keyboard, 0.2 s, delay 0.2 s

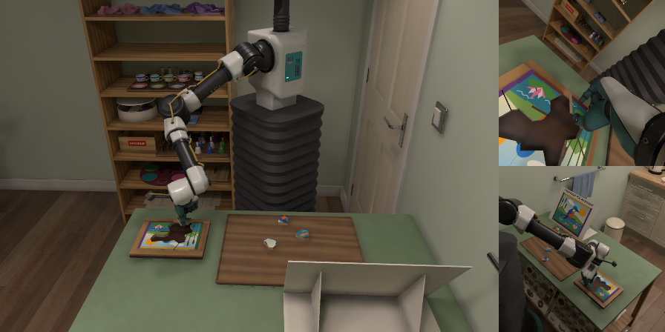R -247 848 1145, 0 100 4, -6 -4 100, 14, tips 15 27 124, 15 69 125, 7 44 67, -10 41 59, -22 40 54. Base. Camera 898, 0 48 88, 100 1 0

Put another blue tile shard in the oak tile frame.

> d1 f9 x14
